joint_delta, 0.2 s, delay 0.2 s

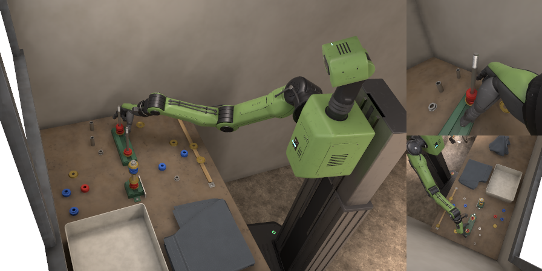R joints 33 25 72 -66 71, 674 -418 871, 43 18 -88, 37 -93 0, 71, tips 15 -12 123, 15 104 124, 6 44 74, -10 40 66. Torso joints 687. Base. Camera 694 774 2109, -21 -65 -73, -98 18 11

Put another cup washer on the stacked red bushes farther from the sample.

R549507496406477485t500516503i500488503m500499499r500500499 B500500500
